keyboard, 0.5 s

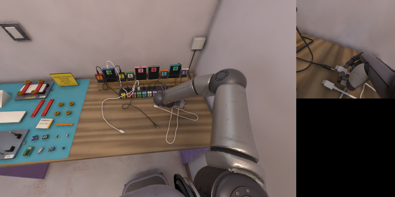R 188 609 423, 19 86 47, 97 -9 -24, 4, tips 15 26 91, 15 49 93, 6 36 54, -8 34 49. Base. Head -15 53. Camera 1484, 0 80 60, 100 0 0

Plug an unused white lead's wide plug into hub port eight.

> a4 r11 w4 q2 x4 index 0 1 0 middle 0 1 -1 ring 0 1 -1
